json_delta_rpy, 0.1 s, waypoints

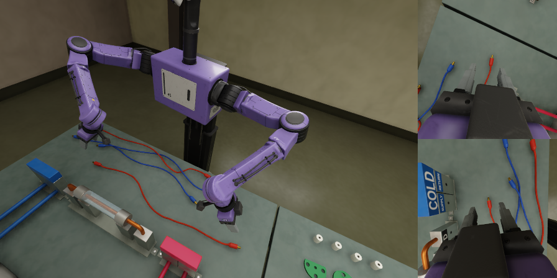R 486 -242 184, 10 -44 -90, -98 -22 0, 51. L 415 498 185, -16 42 -89, 94 33 -1, 51. Base. Camera 749 499 876, -64 -31 -70, -53 84 12

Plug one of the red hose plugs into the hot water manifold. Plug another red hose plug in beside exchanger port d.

{"right": {"position": {"x": 0.2, "y": 2.1, "z": -84.3}, "rotation": {"roll": 0.0, "pitch": 0.1, "yaw": -0.4}, "grip": 0.40}, "left": {"position": {"x": 16.4, "y": 22.2, "z": -85.1}, "rotation": {"roll": -0.5, "pitch": -0.9, "yaw": -1.1}, "grip": 0.40}, "base": {"forward": -0.1, "left": 0.0, "turn_left": 0.0}}
